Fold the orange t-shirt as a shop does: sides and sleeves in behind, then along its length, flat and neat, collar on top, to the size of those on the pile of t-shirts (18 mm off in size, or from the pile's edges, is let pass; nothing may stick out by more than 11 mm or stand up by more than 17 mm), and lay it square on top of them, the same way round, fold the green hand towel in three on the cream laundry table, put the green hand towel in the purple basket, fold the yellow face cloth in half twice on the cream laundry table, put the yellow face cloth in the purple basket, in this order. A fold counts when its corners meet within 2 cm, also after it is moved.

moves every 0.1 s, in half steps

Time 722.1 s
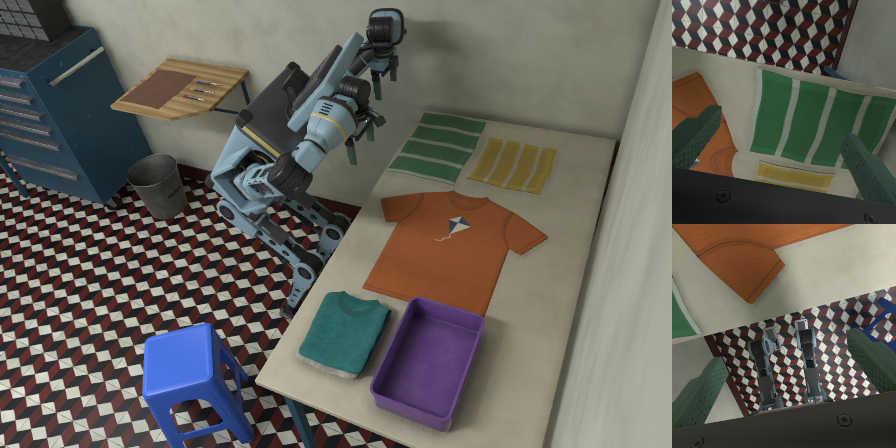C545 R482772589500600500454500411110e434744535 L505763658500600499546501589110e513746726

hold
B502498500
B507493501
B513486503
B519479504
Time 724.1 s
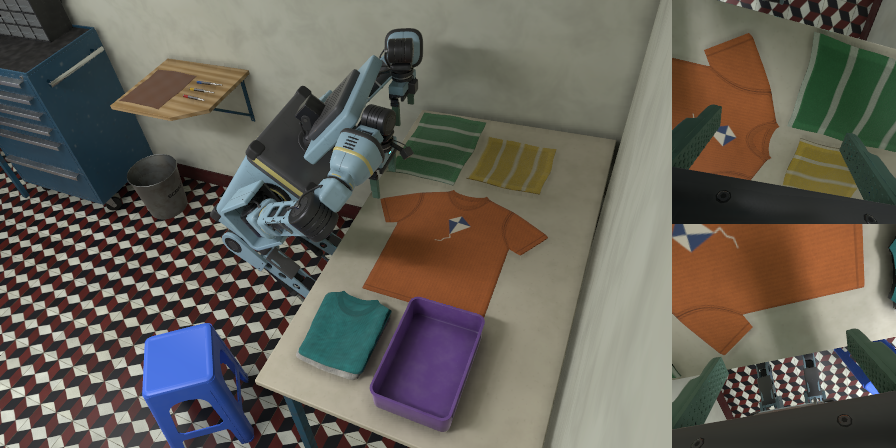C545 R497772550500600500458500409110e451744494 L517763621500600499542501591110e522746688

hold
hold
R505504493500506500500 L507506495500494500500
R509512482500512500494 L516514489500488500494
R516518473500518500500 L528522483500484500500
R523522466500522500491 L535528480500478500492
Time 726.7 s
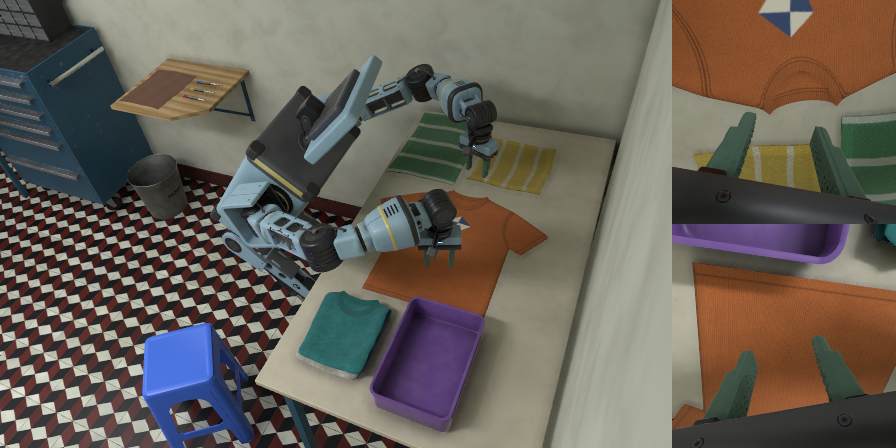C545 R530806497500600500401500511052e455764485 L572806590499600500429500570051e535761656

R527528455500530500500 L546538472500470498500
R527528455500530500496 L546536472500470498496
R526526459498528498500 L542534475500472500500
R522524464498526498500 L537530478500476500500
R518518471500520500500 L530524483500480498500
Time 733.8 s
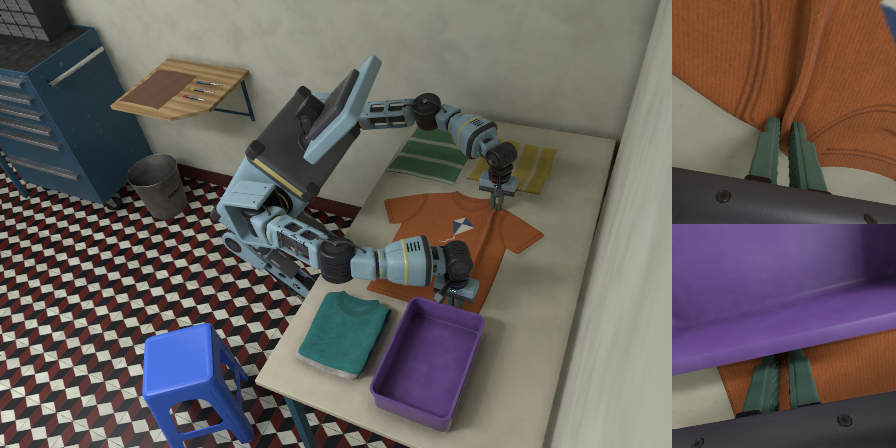C545 R538839482497600496410500543010e462779488 L587839583500600500410500543010e538778641

R500506500
R500506500500500500495 L502508500500500500495
R500506500500500500495 L502508500500500500495
hold
L500508502
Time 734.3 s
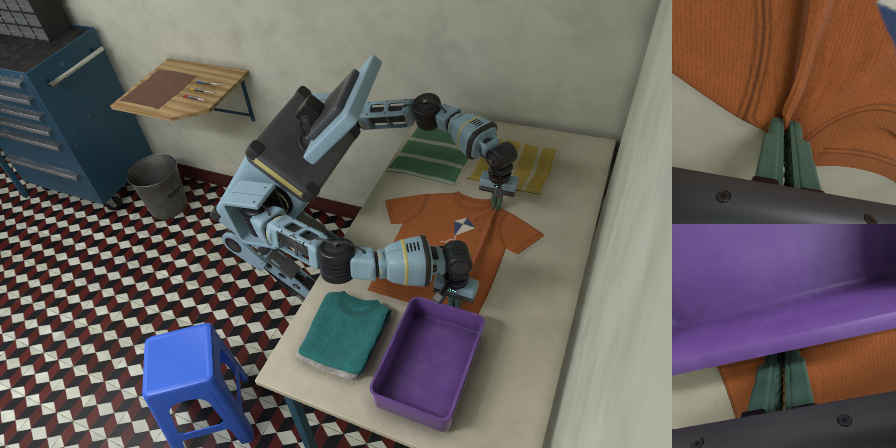C545 R538839482498600496410500543004e462779487 L587839582500600499410500543004e538778641

hold
R502506498500500500490
hold
R500506500
hold
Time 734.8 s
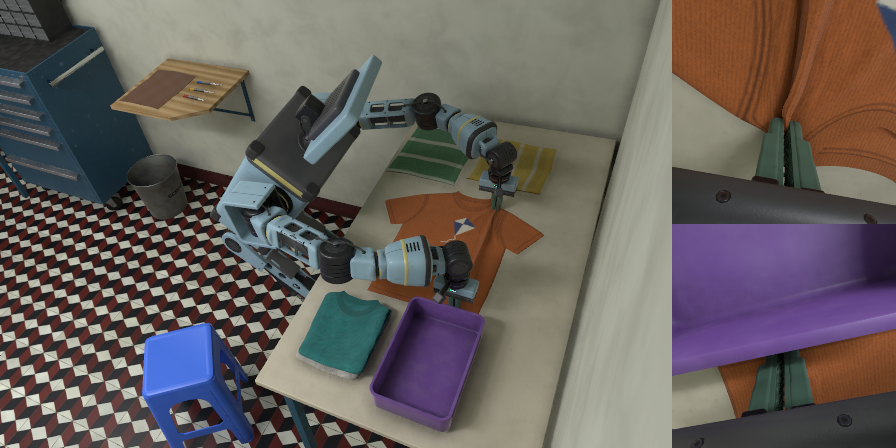C545 R538839482498600496410500543004e462779487 L587839582500600499410501543004e538778642

hold
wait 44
R500498498 L502500500
R500490498 L502492502
R502476498 L500478502
R502464500 L500464502
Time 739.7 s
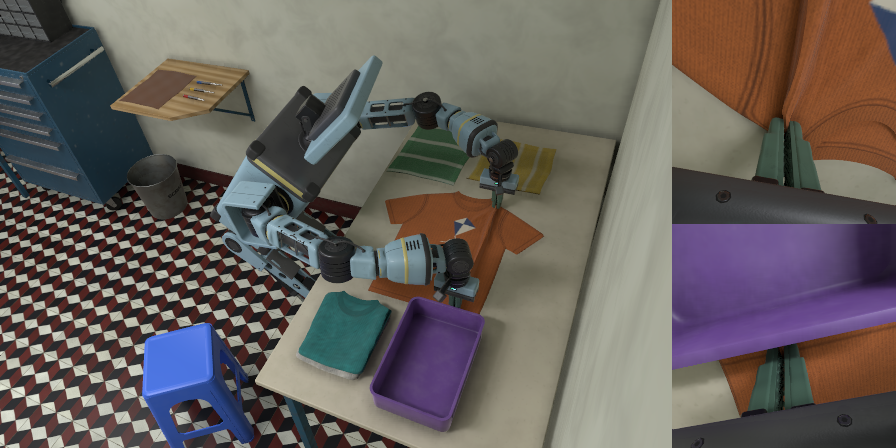C545 R538836482498600496410500543004e462778487 L587835583500600500410500543004e538777642

R500456500 L500458500
R500454500498500498500 L500456500500500498500
R502454500495500493500 L502454502497500492500
R504454499494500489500 L505454503494500487500
R502454500494500487500 L504454501493500485500
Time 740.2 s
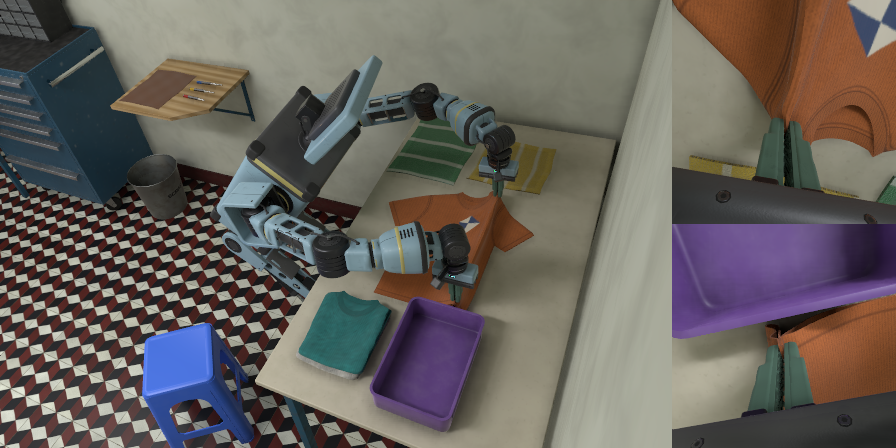C545 R539823482504600492410507543004e460772487 L587823583507600496410508543004e537771645

R502454502493500485500 L504454501494500487500
R504452501493500485500 L505452503494500487500
R505454503494500487500 L505454503494500487500
R505456503492500487500 L505458503494500487500
R503464504494500489500e483472497 L505462503494500489500
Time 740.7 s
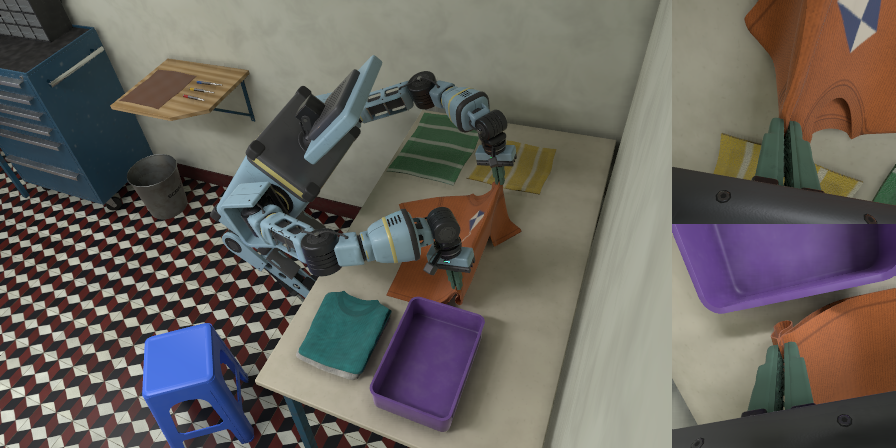C545 R540811483517598486412521542004e454766484 L588811584519598491412521542004e536764652

R503470504496500490500e488478498 L503470504494500491500
R503478504497500492500 L503478504497500492500
hold
L502496500
R500500498
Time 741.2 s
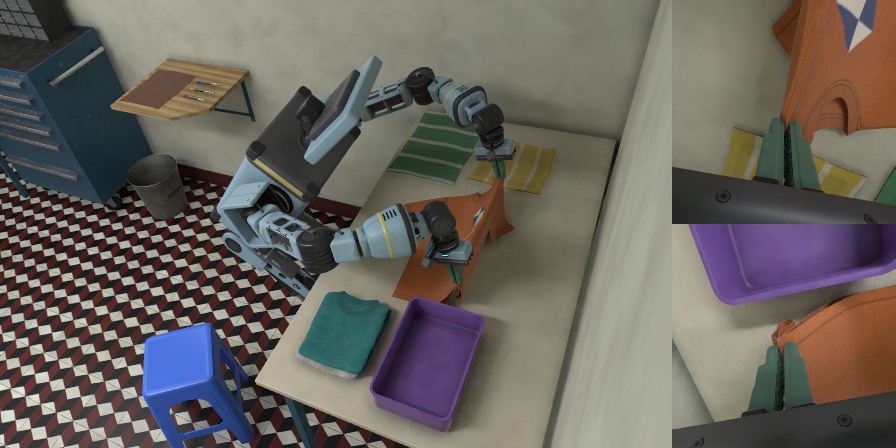C545 R540807483521597484413526542004e452763483 L589807584523597489413526542004e535761655

hold
hold
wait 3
R502490500497500496500 L500490500497498496500
R504478499497500492500 L502478500497498492500
R506464499494500489500 L506464501494500491500
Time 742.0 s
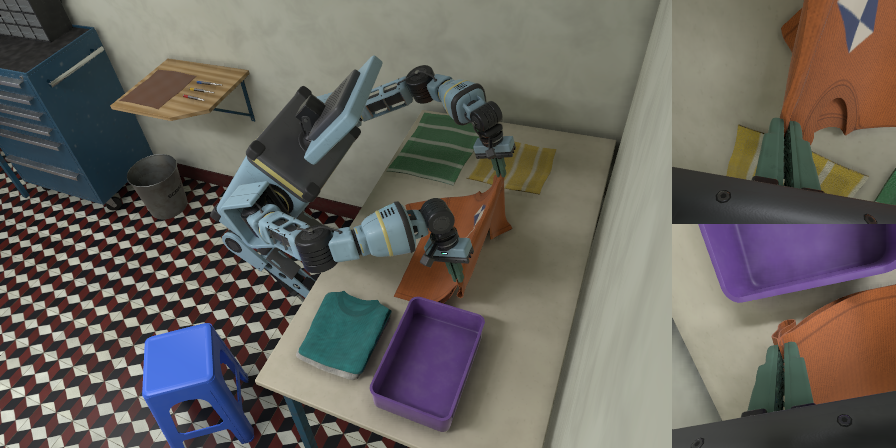C545 R541804483524595483414529541004e451762483 L589804584527596487414530541004e535760656

R508454499494500487500 L510454498494500487500
R512446498491500485500 L514446498493500485500e488472512
R513442496491500483500 L513442496491500483500
R515442495491500481500 L515442495491500481500
R517442495491500481500 L515444495493500481500
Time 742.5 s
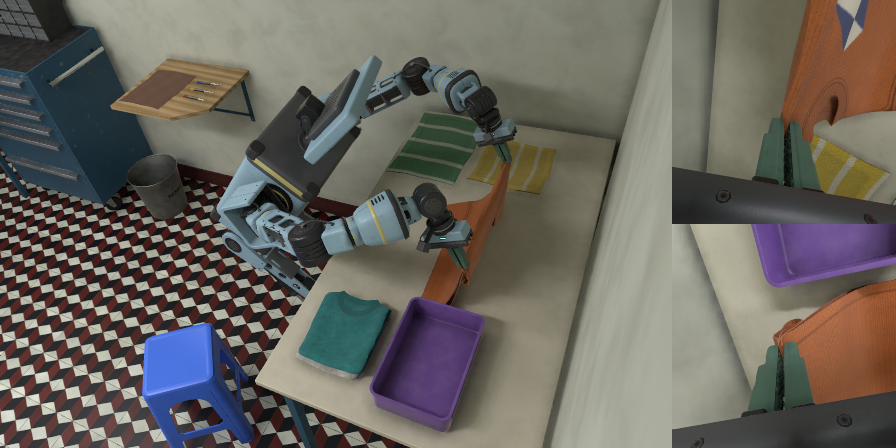C545 R544789482539589476419545538004e448756483 L593789583541589481420545538004e533754659

R517442495491500483500 L517440493491500483500
R519442493491500483500 L519442493491500483500
R519444493491500481500 L521442492491500481500e498498502
R519444493491500481500 L521444492491500481500
R521444492491500481500e503496504 L521446494491500483500
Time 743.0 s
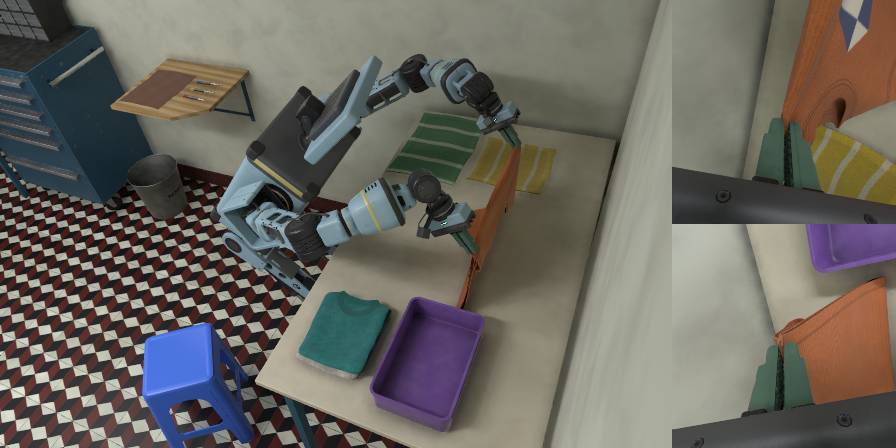C545 R550773481553579469428561534004e447752485 L598773581555579474428561534004e531752659

R523444490491502481500 L521444492491500483500e497494496
R523448490491502483500 L523446490491500483500e501502492
R525446490491500483500 L526448488491500483500e500500488
R527446490491500483500 L528448487493500483500
R528446487491500483500 L528448487493500483500
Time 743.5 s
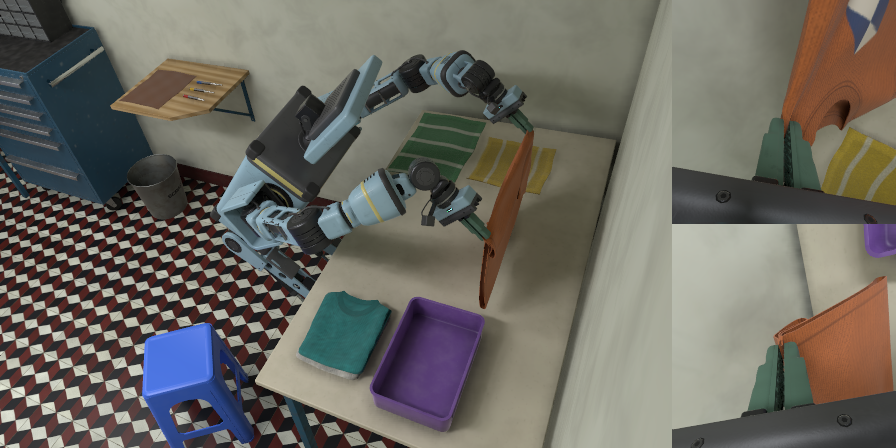C545 R556758478564568463439574529004e449749488 L605758579566568468439573529004e531750656

R530448485491500483500 L530448487491500481500
R534448484491500481500 L532448487491500481500
R536448484493500481500 L536450486491500483500
R536450484493500483500 L536450482491500483500
R534454482491500485500 L534454482491500485500
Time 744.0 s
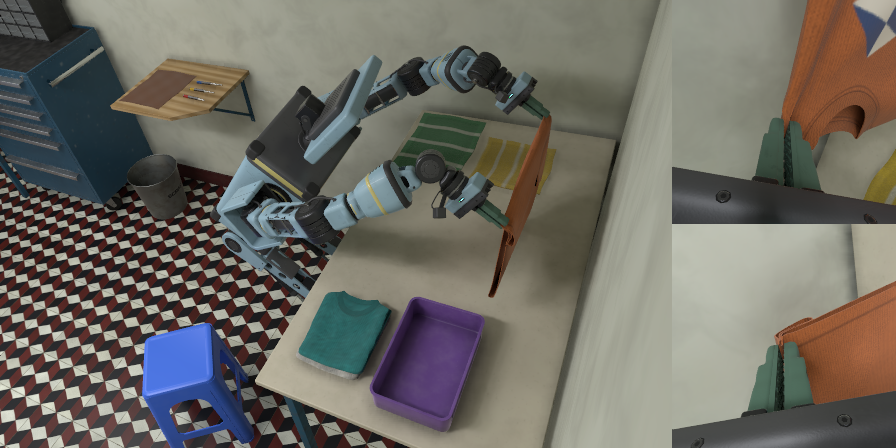C545 R566744474573554459451584524004e454747494 L614744574576554463452584523004e529748649

R530460485491500485500 L530460485494498487500
R522470488494500489500 L525470490494498489500
R517478491497500492500 L517478491496500490500
R510488496 L510490496
hold
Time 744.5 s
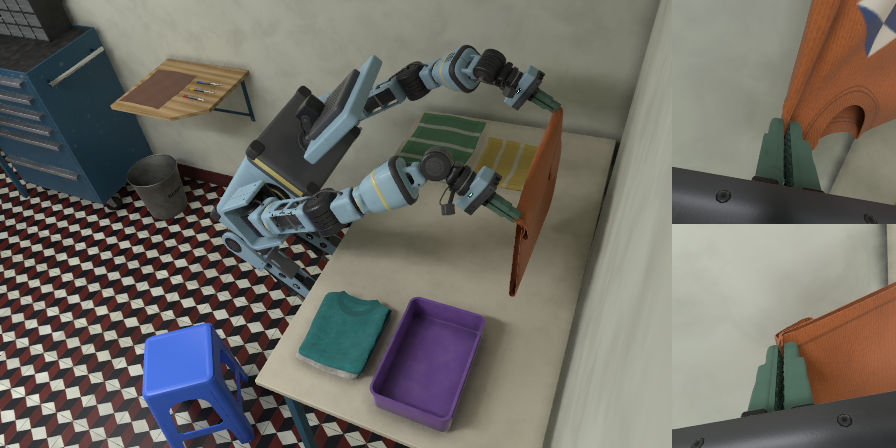C545 R571738472577548458457588521004e459747500 L619738572580547462458588520004e527748642

R500498498498500498500
hold
hold
L500498502
hold
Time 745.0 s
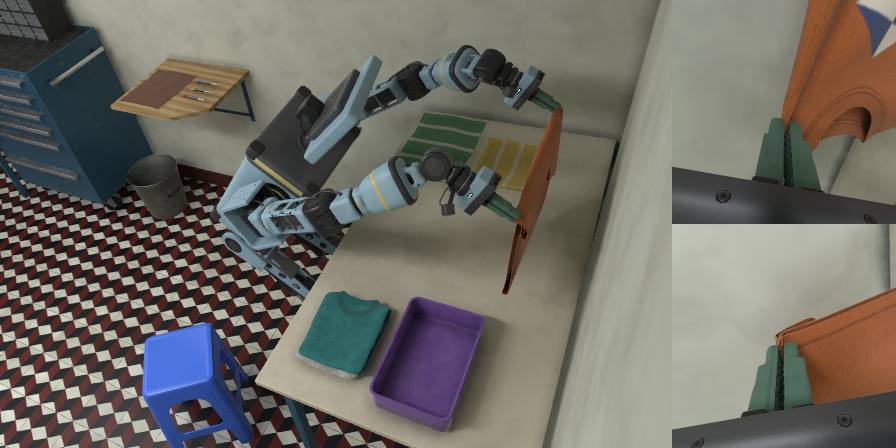C545 R571738471577547457457588520004e459747500 L619738572580547462458588520004e527748642

hold
hold
R500500500
hold
hold
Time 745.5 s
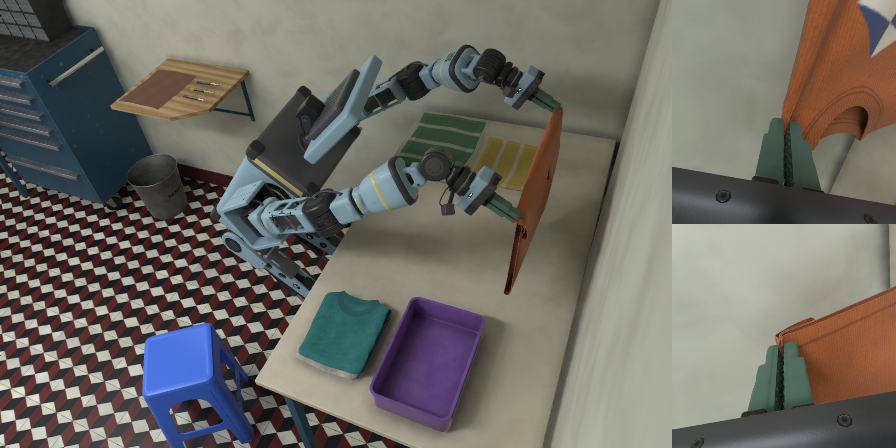C545 R571738471577547457457588520004e459747500 L619738572580547462458588520004e527748642

hold
hold
hold
L500500500
hold
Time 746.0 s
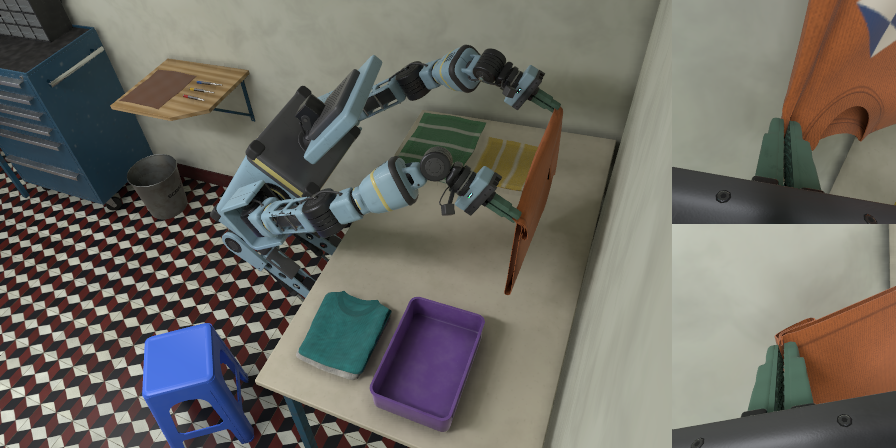C545 R571738471577547457457588520004e459747500 L619738572580547462458588520004e527748642

hold
hold
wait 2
R498510500502500502500 L498510500500500502500
R496522503503500504500 L498522500501500504500
R494534503503500506500 L494534503503500506500
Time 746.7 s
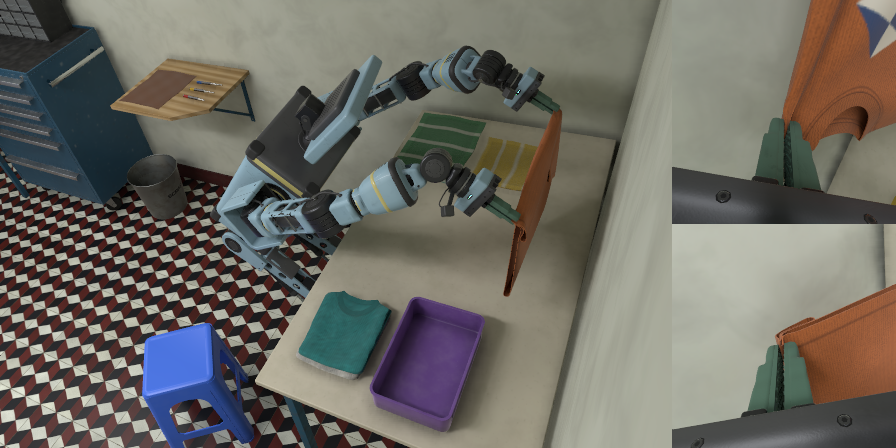C545 R570741472577548458456587521004e458748498 L619741572579548462456588521004e528748643

R490542504503500508500 L491540506503500508500
R485546507504500510500 L483544509504500510500
R478544512504500510500 L478544512506500509500
R470540515505500507500 L470540515505500507500
R462538518505500507500 L463538520503500508500
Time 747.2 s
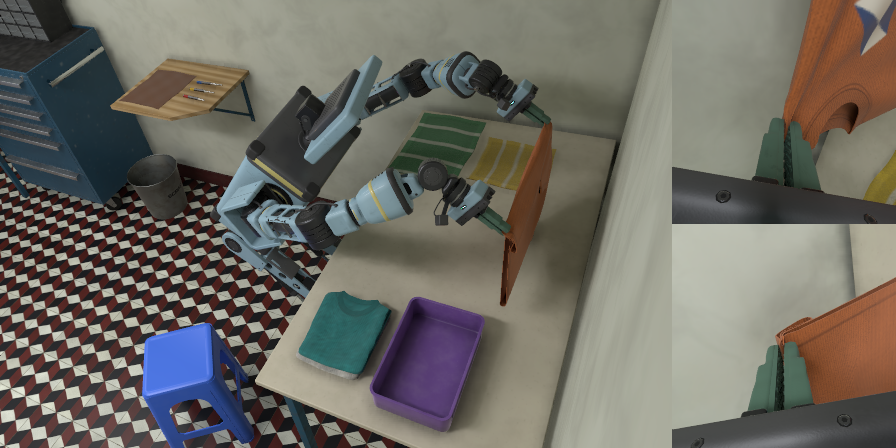C545 R565752474573555460450583524004e453750491 L614752575575555464450583524004e531751652

R457536521503500508500 L457534523503500508500
R455534522504500510500e470516468 L455534524506500509500
R457536519504500510500e475518472 L457536521506500509500
R460538517503500508500e475514474 L460536519503500508500e506516536
R460536519503500508500 L460536519503500508500e507518533
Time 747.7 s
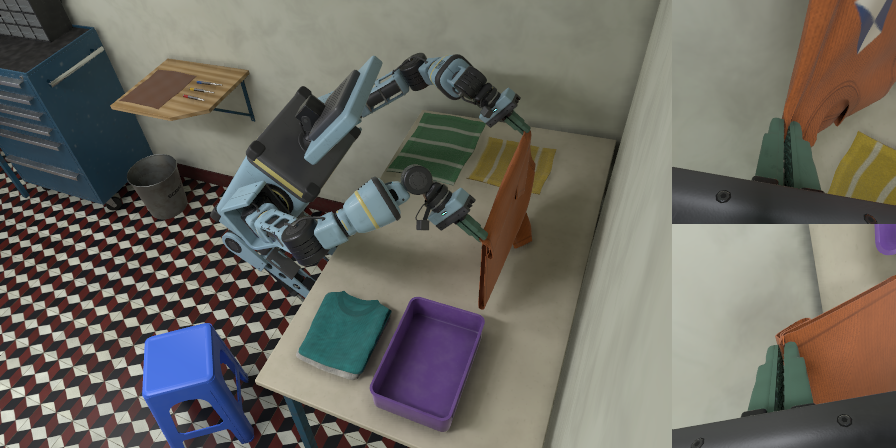C545 R553762479568562461444579526004e445754482 L602762580571562466444579527004e532753665

R461536521503500508500e480518477 L461536521503500508500
R460538519503500508500e484528476 L462536518503500508500
R462540516503500508500 L462538518503500508500
R462538516503500508500 L462538518503500508500
R460536519505500507500 L460538519505500507500e504520524
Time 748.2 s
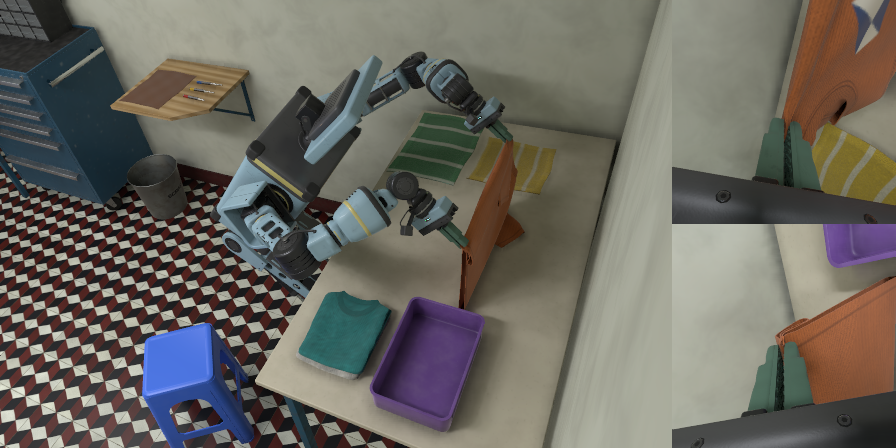C545 R543772485564567463439574529004e439759476 L591772585567567468439574529004e533757673

R460536517505502507500 L460538519505500507500e506524521
R462538516503500508500 L462538518503500508500e504524524
R462540516504500510500 L462536518503500508500e501516520
R460540517504500510500 L462538518505500507500e499510518
R460538517503500508500 L460538517505500507500
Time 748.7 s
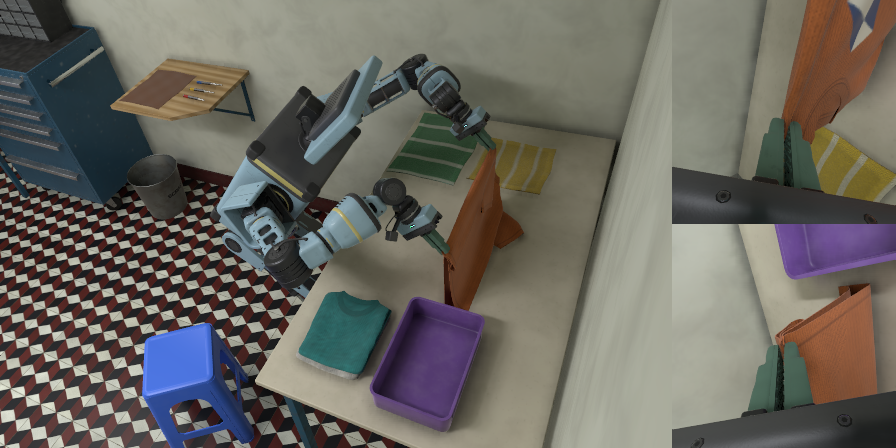C545 R532783489559573466434568531004e433762472 L581783590562573470435569532003e533762679

R460538515503500508500 L460538517504500510500
R462538516504500510500 L462540516504500510500
R462538516504500510500 L462538518503498508500
R460540517504500510500 L462538516505500507500
R460540517505500507500 L462538516506500509500
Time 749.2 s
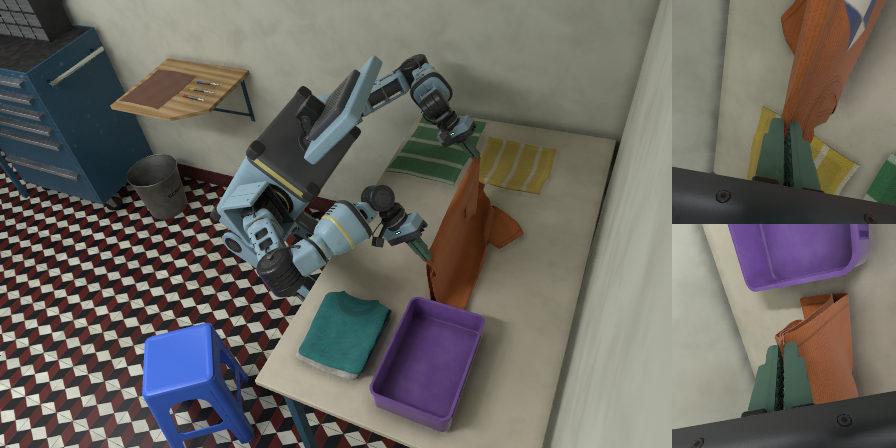C545 R521793494554578468429562533004e428766469 L570793594557578473430563534003e533765684

R462540516505500507500 L460540517504500510500
R462538514504500510500 L460540517503500508500
R462538514504502510500e483506493 L462538518505500507500
R460538517504500510500e483504495 L462538516506500509500
R460538517504500510500 L462538516504500510500e496502511
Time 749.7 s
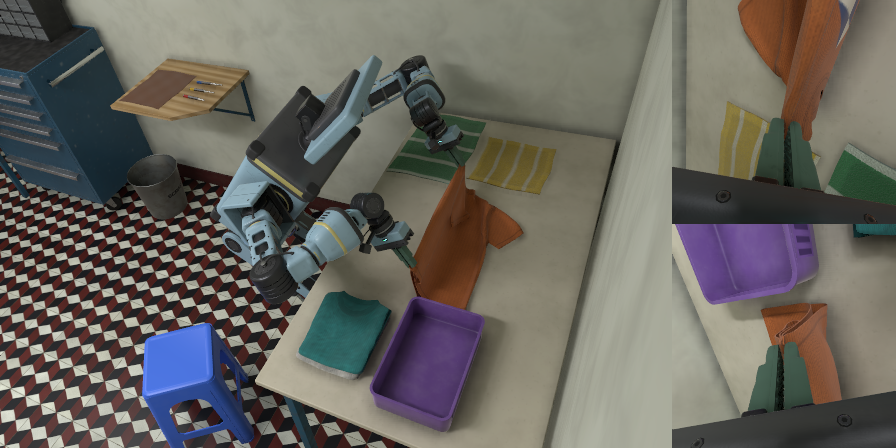C545 R510804498548583471425556536004e423769467 L559804599550583476425556536003e532768688

R460538515506500509500 L462538516504500510500e496502511
R462538516506500509500 L460536517506500509500e499508508
R462540514504500510500 L460540517506500509500
R460540515504500510500 L462538516503500508500
R460538517506500509500 L460540517506500509500
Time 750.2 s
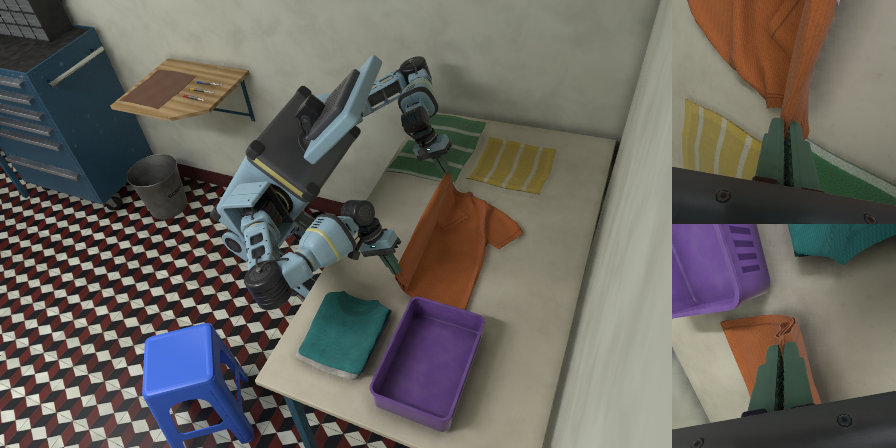C545 R499815502541588475421548538004e419772465 L548814603543588479421548538003e532771691

R460538517506500509500 L460538517506500509500
R462540514504500510500 L462538516504500510500
R462540514504500510500 L462540516504500510500
R462540516504500512500 L462540516506500509500
R462540516506500511500 L464540516506500509500
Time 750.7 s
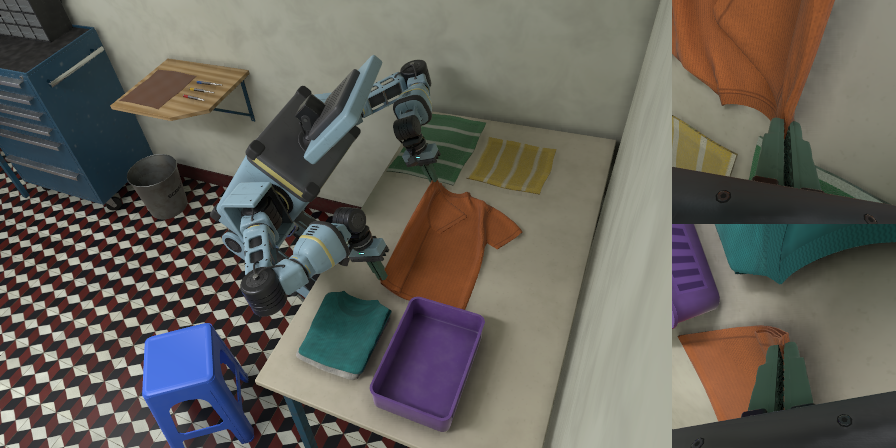C545 R489825507533592478417539539004e415776464 L537825607535592483417539540003e532775692

R464540516506500511500 L464540516506500511500e500508502
R466536514504500510500 L466538516506500511500
R470534513504502510500 L470532515506500509500
R477526510503500508500 L476526512
R485518507503500504500 L485518507503500504500
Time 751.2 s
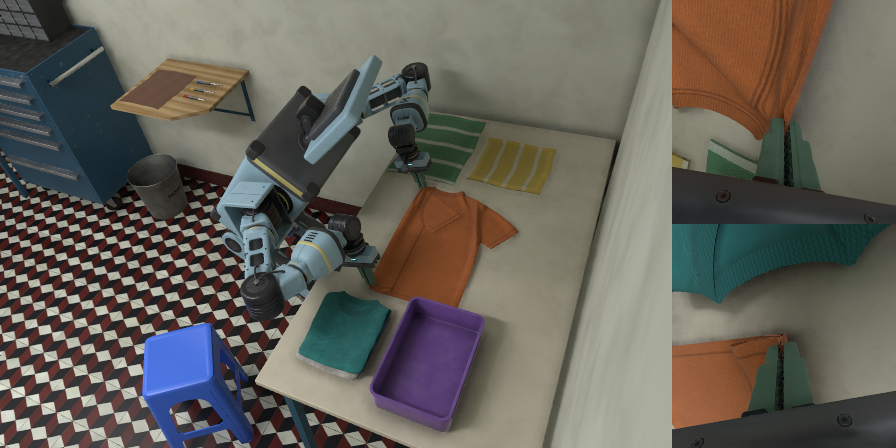C545 R480835510525595482414530541004e414780463 L529835611528595487414531541003e532778693

R490510504 L492510503
R496502501500500502500 L498502500500500502500
hold
L500500500
hold
R500500500
hold
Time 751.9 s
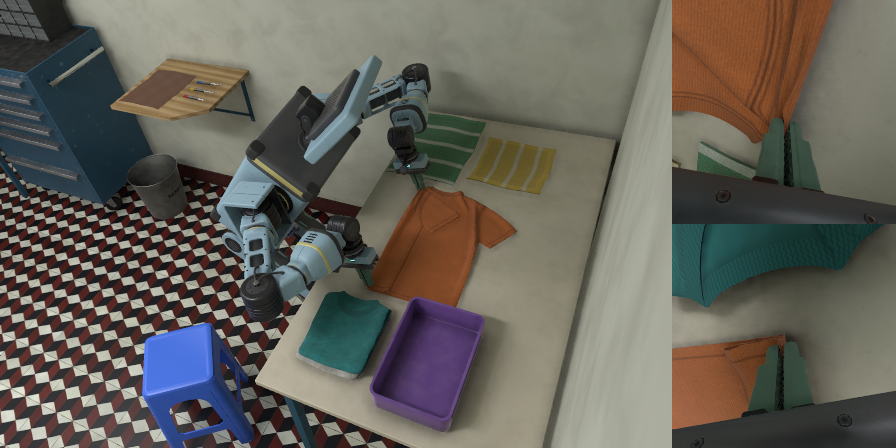C545 R479836511524595483414529541004e413781463 L528836611526596487414529541003e533779693

R498504502500500502500 L498504502502500502500
R496506503503500504500e500492500 L496506503503500504500
R494506501503500506500e500492500 L494506503503500506500
R494504503503500506519 L492504503501500504519
R492504503 L492502503501500504500
